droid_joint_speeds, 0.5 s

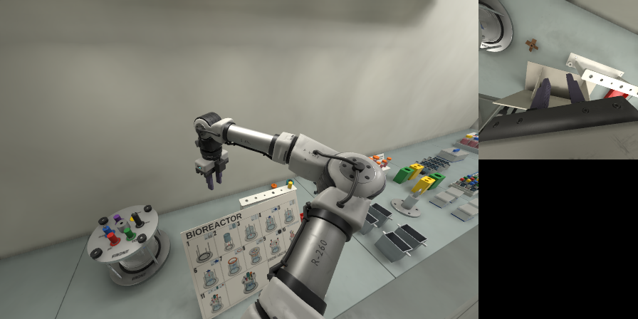R joints 68 110 -82 106 -69 92 6, 695 -96 299, 0 0 -100, 55 -84 0, 32. Torso joints 689. Base. Camera 253 -30 699, 78 -28 -56, -34 -94 0

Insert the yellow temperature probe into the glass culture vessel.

[0.31, -0.04, -0.07, -0.40, -0.07, 0.09, -0.26, 0.71, 0.000, 0.000, 0.000, 0.000]
